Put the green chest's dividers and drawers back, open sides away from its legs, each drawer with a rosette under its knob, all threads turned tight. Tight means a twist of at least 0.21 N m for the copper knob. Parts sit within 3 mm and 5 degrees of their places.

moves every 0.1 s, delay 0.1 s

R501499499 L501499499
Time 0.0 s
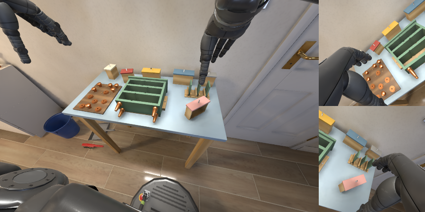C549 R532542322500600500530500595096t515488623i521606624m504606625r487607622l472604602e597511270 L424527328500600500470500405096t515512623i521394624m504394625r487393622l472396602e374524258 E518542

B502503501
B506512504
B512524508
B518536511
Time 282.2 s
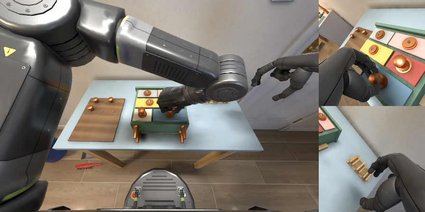C553 R587560315500600500466500594054t515512625i524581625m506582625r490540566l478539559e640546238 L512583310499600502586502449019t514472624i524438625m506437625r490457556l478458551e461515301 E500546

L499500500500561500500e460495502
L499500500500563500500
L499500500500563500500e443505501
L499500500499563500500
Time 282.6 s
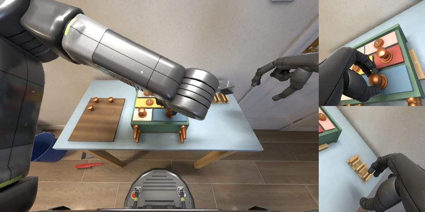C553 R587560315500600500466500594054t515512625i524581625m506582625r490540566l478539559e640546238 L512583310500600502517502402019t514472624i524438625m506437625r490457556l478458551e445513302 E500546

L499500500499560500500t503480494e439518497
L499500500500558500500
L500500500500552499500e458516492
L500500500500547499500
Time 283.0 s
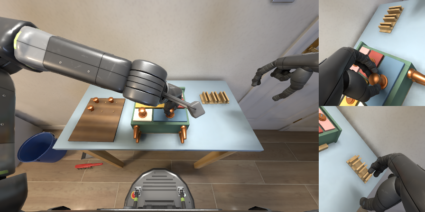C553 R588560315500600500466500594054t515512625i524581625m506582625r490540566l478539559e640546238 L513583310500600501439501421019t515472624i524438625m506437625r490457556l478458551e422520301 E500546

L500500500500543499500
Re500499500 L500500500500541500500e487517500
L500500500499540500500
L500500500499540500500
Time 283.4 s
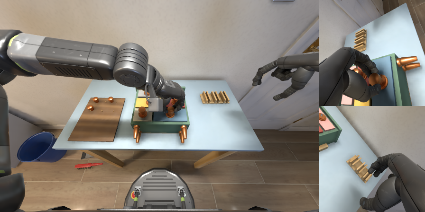C553 R588560314500600500466500594054t515512625i524581625m506582625r490540566l478539559e640546237 L513583310501600501405501470019t515472624i524438625m506438625r490457556l478458551e412526299 E500546

L499500500499543500500
L500501499500548500500e518533515
L500501499500552500500
L499500499500556501500e541522517
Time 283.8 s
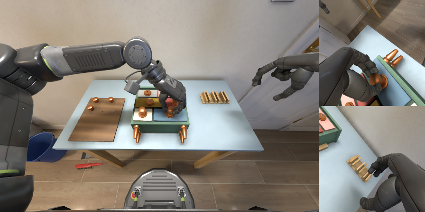C553 R588560315500600500466500594054t515512625i524581625m506582625r490540566l478539559e640546238 L513583310501600500405501531019t516472624i524438625m506438625r490457556l478458551e414538303 E500546

L499500499499561501500
L499501499499563501500e557509513
L499500499499556500500
L499500499500534501500
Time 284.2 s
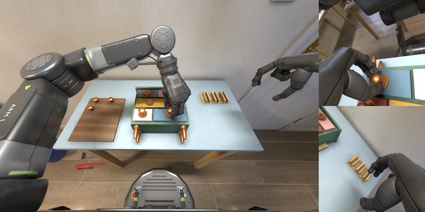C553 R588560315500600500466500594054t515512625i524581625m506582625r490540566l478539559e640546237 L513583310500600499460501591019t517472624i525437625m506438625r490457556l478458551e432546310 E500546

L499500499500513501500
Lt498480494i497511497m500507497
hold
Lt499482495i498510497m500507497
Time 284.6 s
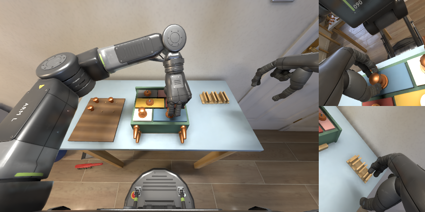C553 R588560315500600500466500594054t515512625i524581625m506582625r490540566l478539559e640546238 L513583310500600499478501598019t516472624i524437625m506438625r490457556l478458551e440546311 E500546

Lt500492498i499505499m500503499
Lt501500500i501500500m500501500
L499500499500497501500t501501500i500499500m500499500
L499500499500493501500t500502500i500498500m500499500
L499500499500477501500t500502500i500498500m500498500e480497498
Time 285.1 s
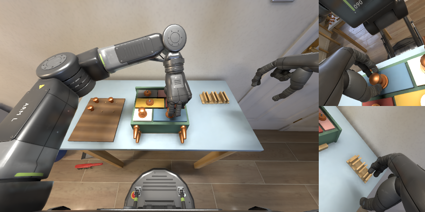C553 R588560315500600500466500594054t515512625i524581625m506582625r490540566l478539559e640546238 L513583310500600499477501597022t517474624i525436626m506437625r490457556l478458551e440546311 E500546

L498500499501458500500t500503500i500497500m500496500
L497499499501445500500t500503500e450492490
L497498499501443500500t500501500i500498500m500496500r500501502l500501501
L498498499501443500500t499500500l500501503e457479484
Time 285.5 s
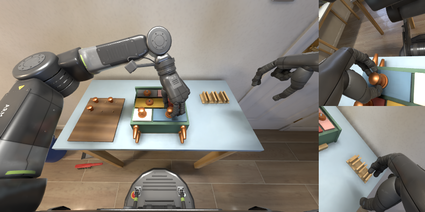C553 R587560314500600500466500594054t515512625i524581625m506582625r490540566l478539559e640546237 L513583310500600500433500574029t517477624i524432626m506433625r490457556l478458551e426545308 E500546

L499499499500446499500t499499500i499499500r500502506l500501503e465468482
L499499499500451499500r500501504l501501505
L499498499500456499500t499499500l500501503e488456482
L499499498500460500500r500500502l500500503
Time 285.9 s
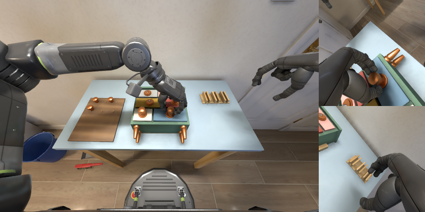C553 R588560315500600500466500594054t515512625i524581625m506582625r490540566l478539559e640546237 L513583310500600500400500508030t516476624i524431626m506431625r490459561l478460555e412533301 E500546

L498498499501460500500r500500502l500500502
L499499499500460500500r500500502e510475494
L499499499500461500500r500500502l501500501e514496504
L499500500500458500500r500500502l501500501e520508512
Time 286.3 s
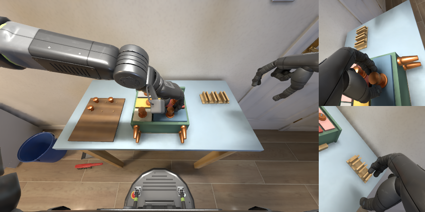C553 R588560315500600500466500594054t515512625i524581625m506582625r490540566l478539559e640546238 L512583310499600500411499454030t515476624i523431626m506431625r490459564l478460558e413518296 E500546

L500499501501452499500
L500498500501446499500l500501501
L500498499500443500500
L500499499500442500500
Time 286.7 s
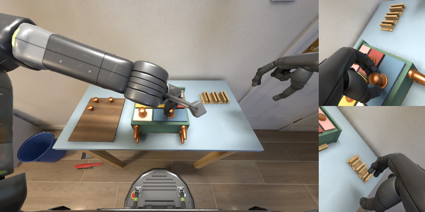C553 R588560315500600500466500594054t515512625i524581625m506582625r490540566l478539559e640546237 L513583310500600500458500409030t515476624i523431626m506431625r490459566l479461559e425517300 E500546

L499499499500441500500e561487499
L499499499500440501500
L499499500500441501500e549509503
L499500499500441500500
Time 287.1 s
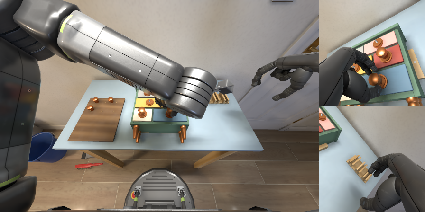C553 R588560315500600500466500594054t515512625i524581625m506582625r490540566l478539559e640546238 L512583310500600501538500407030t515476624i523431626m506431625r490459566l478461560e447512301 E500546

L498500499500441500500
L498499499500450500500
L499500499500472500500
hold
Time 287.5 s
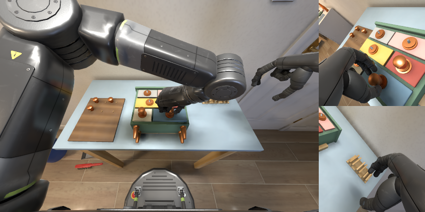C553 R587560315500600500466500594054t515512625i524581625m506582625r490540566l478539559e639546238 L512583310500600501593500462030t515476624i523431626m506431625r490459566l478461560e460518302 E500546

L499499499500499500500
hold
Lt500498500i500503500m500502500
Lt500495500i500506500m500505500
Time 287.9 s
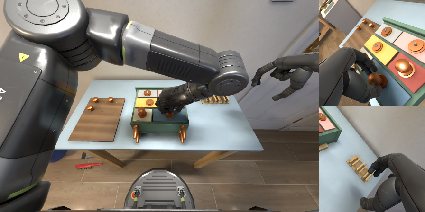C553 R587560315500600500466500594054t515512625i524581625m506582625r490540566l478539559e640546238 L512583310500600501595501470030t515476624i523431626m506431625r490459566l478461560e462518303 E500546

Lt500495500i500506500m500505500
Lt499500500i500506500m500505500
L498499499500501500500t500498499i500503499m500501499
L499499499500503500500t501489497i499506498m500504498r500500499l501499499
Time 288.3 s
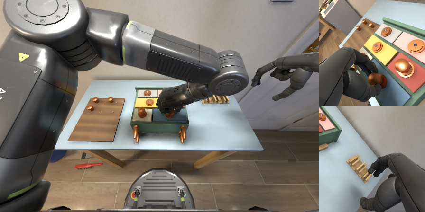C553 R587560315500600500466500594054t515512625i524581625m506582625r490540566l478539559e640546238 L512583310500600501595501470023t515474625i524436626m506435626r490459566l478461560e462518303 E500546

L499499499500506500500t502481495i499508497m500507497r500500497l501500497
L499499499500515500500t502478494i499510497m500508497l501500497
L499499500500525500500m500508497r500500497l501500497
L499499500500539500500i498510497m500509497r500500497l501500497
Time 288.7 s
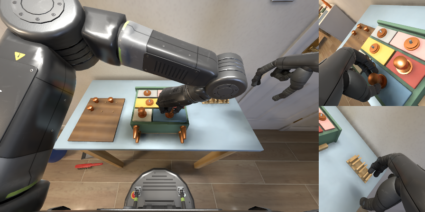C553 R587560315500600500466500594054t515512625i524581625m506582625r490540566l478539559e639546238 L512583310500600500590501456020t516472624i524437626m506436625r490460563l479461557e460518303 E500546

L498499500500552500500e473486497
L498499499500560500500r500500497l500500498e463483495
L499499499500561500500
L499500499499562500500r500499497l500499498
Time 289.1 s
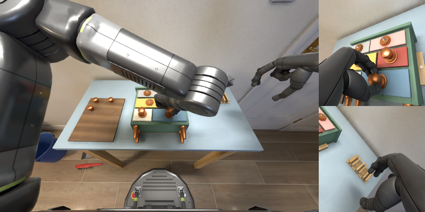C553 R587560315500600500466500594054t515512625i524581625m506582625r490540566l478539559e640546238 L512584310500600501537501407020t516472624i524437626m506436625r490460560l479461554e450513302 E500546

L499500500499562500500
L499500499500559500500
L499500499500557500500t500480493r500499498l500499499
L499500500500553500500e457523494
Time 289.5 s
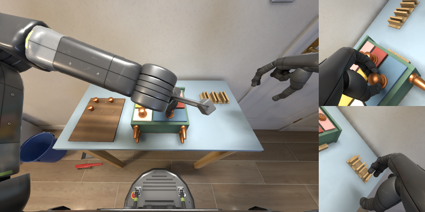C553 R588560315500600500466500594054t515512625i524581625m506582625r490540566l478539559e640546238 L513584310499600501454500411020t516472624i524437626m506436625r490459557l479460552e427519302 E500546

L499500500499548500500
L499499500499545499500r499498499l500499499
L499499500499543499500
L499500500499543500500e494519503
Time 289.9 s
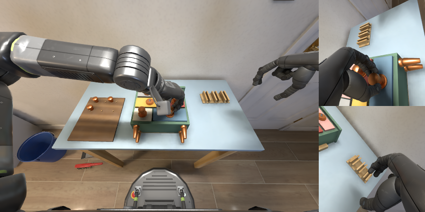C553 R588559314500600500466500594054t515512625i524581625m506582625r490540566l478539559e640546237 L513583310499600501409500459020t516472624i524437626m506436625r490457556l478459551e412527299 E500546

L499500500500543500500
L499499500500545500500
L499500500499549500500
L499500500499553501500e533524516
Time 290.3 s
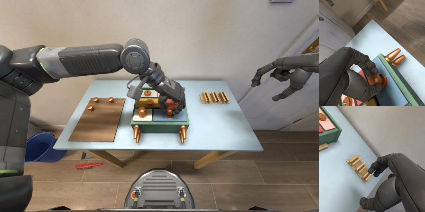C553 R588560315500600500466500594054t515512625i524581625m506582625r490540566l478539559e640546238 L512584310500600501402500520020t516471624i524437626m506436625r490457556l478458551e412538303 E500546

L500500500500558501500
L500500500500561500500e552511515
L500500500500562500500
L499499500500550501500
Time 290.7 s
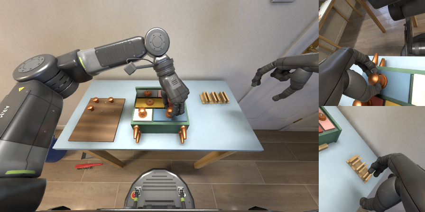C553 R588560315500600500466500594054t515512625i524581625m506582625r490540566l478539559e640546238 L513584310500600500447500585020t516471624i524437626m507436625r490457556l478458551e428546309 E500546

L499499499500527501500
hold
Lt498480494i498511496
hold
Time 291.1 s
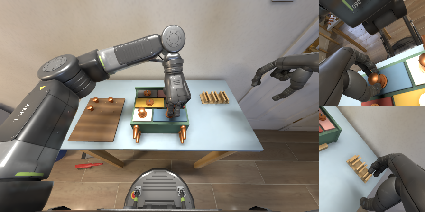C553 R587560315500600500466500594054t515512625i524581625m506582625r490540566l478539559e640546238 L512584310500600500479500598020t516471624i524437626m507436625r490457556l478458551e439548311 E500546

Lt499485496i499508498m500507498
Lt500495499i500502500m500502499
L499499500500499500500t501500500i500499500m500499500
L499499500500496500500t501501500i500498500m500499500
L499500499500489500500t501502500i499498500m500499500e491497499
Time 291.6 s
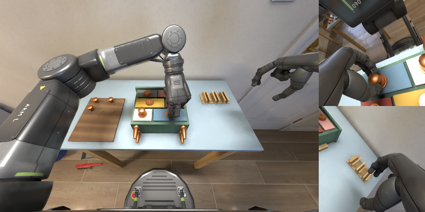C553 R588560315500600500466500594054t515512625i524581625m506582625r490540566l478539559e640546238 L512583310500600500478500598022t516473624i524436626m507435625r490457556l478458551e440547311 E500546

L499500499501471500500t500502500i499498500m500498500
L498499499501454500500t500504500i500496500m500496500
L498498499500444500500t500502500i500497500e451492489
L499498499500442499500i500497500r500501501l500501501
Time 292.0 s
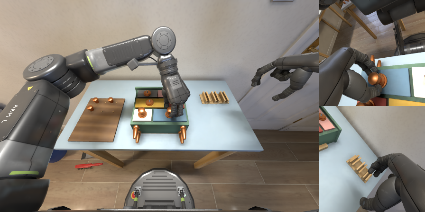C553 R587560315500600500466500594054t515512625i524581625m506582625r490540566l478539559e640546238 L512584310499600501444499583028t516475624i524433626m507432626r490457556l478458551e430547309 E500546

L499498499501444499500r500501502
L500498499501447499500t499499500r500502506l500501504e468467483
L500498499500452499500i500500499r500501504l501503505e479457483
L499498499500457499500r500501506l501501506
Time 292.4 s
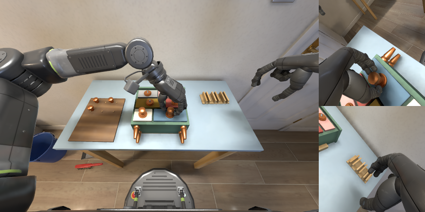C553 R588560315500600500466500594054t515512625i524581625m506582625r490540566l478539559e640546237 L513584310499600501402499519031t516476624i524430626m507430626r490458558l478459552e414538303 E500546

L499499498500459499500r500501505
L499499499500460499500r500502503l500499503
L500499499500460499500r500500502l500500502e512484499
L500499499500459500500r500500501e516503509
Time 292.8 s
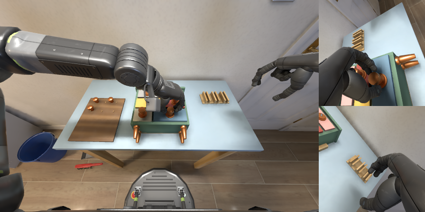C553 R588560315500600500466500594054t515512625i524581625m506582625r490540566l478539559e640546238 L512583310499600500408500461030t515476624i524430625m507430626r490460565l478460558e412523298 E500546

L500499499500454500500e526506514
L499498500500447500500
L500499500501444500500l501500500
L500499500501442500500
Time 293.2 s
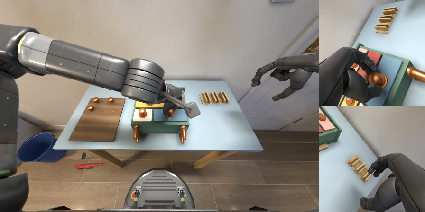C553 R588560315500600500466500594054t515512625i524581625m506582625r490540566l478539559e640546238 L513584310500600500450499414030t515475624i524430625m507430626r490460566l478461560e422522302 E500546

L499499499500441500500e561477498
L498499499500442500500
L498499499500442501500
L499499499500441501500
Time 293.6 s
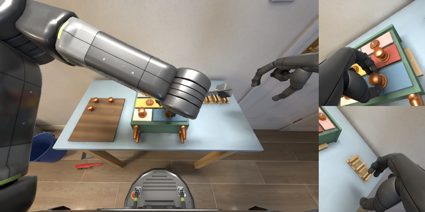C553 R588560315500600500466500594054t515512625i524581625m506582625r490540566l478539559e640546238 L512583310501600500528500404030t515475624i524430625m507430626r490460566l479461560e444514302 E500546

L499499499500442500500
L499499499500442500500
L499500499500460500500
L499500500500482500500
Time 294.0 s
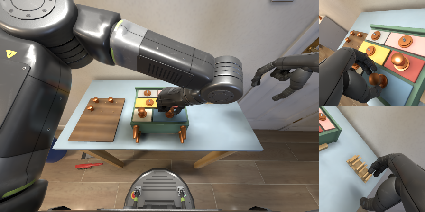C553 R587560315500600500466500594054t515512625i524581625m506582625r490540566l478539559e639546238 L512583310500600500589500455030t515475624i524430625m507430626r490460566l479461560e460517303 E500546

hold
L498499499500500500500
L499499499
Lt500495500i500503501m500505500
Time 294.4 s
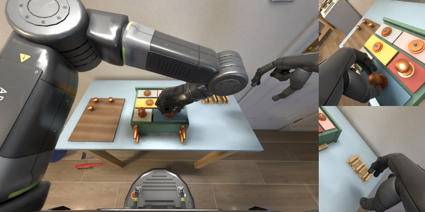C553 R587560315500600500466500594054t515512625i524581625m506582625r490540566l478539559e640546238 L512583310500600500595500470030t515475624i524430625m507430626r490460566l479461560e462519303 E500546

Lm500506500
Lt500495500i500505500m500506500
Lt500501500i500507500m500506500
L499499499500502500500i500507499m500501499
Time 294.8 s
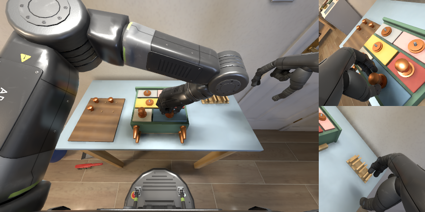C553 R587560315500600500466500594054t515512625i524581625m506582625r490540566l478539559e640546238 L512583310499600500595501470024t515473625i524433626m507435626r490460566l479461560e462519303 E500546

L499499499500505500500t500496499i500501499m500503498
L500499499500510500500t501486497i499503499m499505498r500500499l500500499
L499499499500520500500t502480495i499506498m499509497r500500497l500500497
L499499499500532500500t501484495m499508497
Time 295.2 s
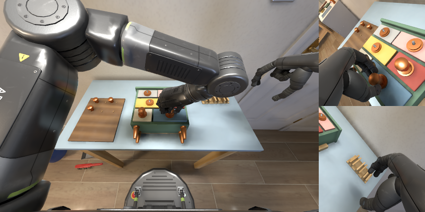C553 R587560315500600500466500594054t515512625i524581625m506582625r490540566l478539559e640546238 L512583310499600500593501464022t515473625i524436625m506436625r490460566l479461559e461518303 E500546

L499499500500546499500t500485496i499507498r500500497l501500497e477492500
L499499500500557499500r500500497e467482495
L499499499500561500500t500484495l501499498
L499499499500560501500t500482495i499508498m501508497r500500497l500500498
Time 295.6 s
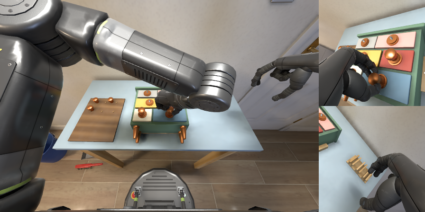C553 R587560315500600500466500594054t515512625i524581625m506582625r490540566l478539559e640546238 L512584310500600500556500417020t516472624i524436625m505437625r490460562l479461556e452514302 E500546

L499499500499561500500t500480494i498509497m500509497l500500498
L499499500499561500500t500481494r500499497l500500498
L499499499500558500500l500499498e444522497
L499499499500556500500t500479493i499510497m500510496
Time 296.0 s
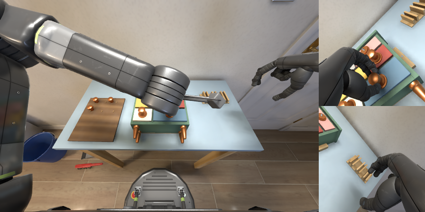C553 R588560315500600500466500594054t515512625i524581625m506582625r490540566l478539559e640546238 L513583310499600500474499403020t515471624i524437625m506437626r490460559l479460553e430518302 E500546

L499499499500551499500r500499499l500499499
L499499500500546499500l500499499
L499499500499543500500
L499499500499543500500t500484496i498507498m501508497r500499499e491517501
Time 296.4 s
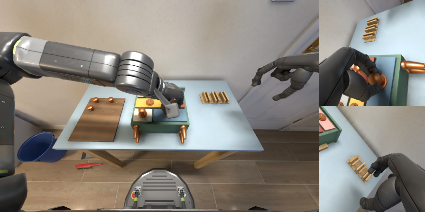C553 R588560315500600500466500594054t515512625i524581625m506582625r490540566l478539559e640546238 L513583310499600501416500446019t515471624i524437625m506437626r490459557l478459552e413528300 E500546

L499499500500543500500t500484495
L499499500500544500500t500481494i498508497m500509496r499499499
L499500499500548500500t499483495m500508497r499499499e517528513
L499500499500551500500t500481494
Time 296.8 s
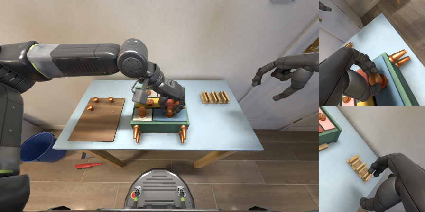C553 R588560315500600500466500594054t515512625i524581625m506582625r490540566l478539559e640546238 L513583310499600500400499503020t515472625i524437625m506437626r490458556l478458551e412536302 E500546

L500499499500556500500t500479493i499509497m500510496
L500499499500560500500e549516516
L499499499500563500500
L499499499500559500500e554502509
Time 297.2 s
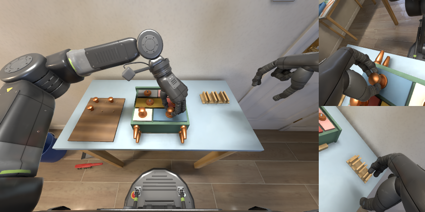C553 R588560314500600500466500594054t515512625i524581625m506582625r490540566l478539559e640546237 L513583310500600500430500571020t515471624i524437625m507437626r490457556l478458551e425546308 E500546

L499499499500538501500
L499499499501516501500
hold
Lt499483495i498508498m499508497
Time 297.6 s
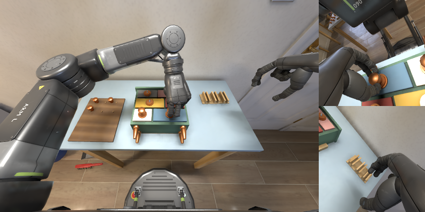C553 R588560315500600500466500594054t515512625i524581625m506582625r490540566l478539559e640546237 L512584310500600499478501598020t515471624i525437625m507437626r490457556l478458551e439547311 E500546

Lt499486496i498507498m499507497
Lt500493498i499503499m500504499
Lt501500500i501500500m501500500
L499499499500498500500t500501500i500499500m501499500
L499499499500494500500t500501500i500499500m500499500
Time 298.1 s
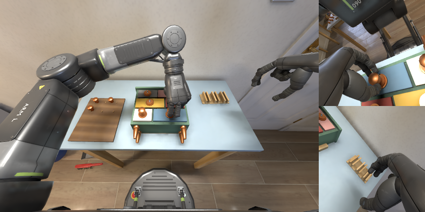C553 R588560315500600500466500594054t515512625i524581625m506582625r490540566l478539559e640546238 L513584310500600500478500598022t515472624i525436625m506436626r490457556l478458551e440547311 E500546

L498499499500481500500t500501500i500498500m500498500
L498499500501462500500t500502500i500497500m500497500e465498495
L498499499501447500500t500503500i500497500m500497500
L498499499500442500500m500497500r500500501e450488487
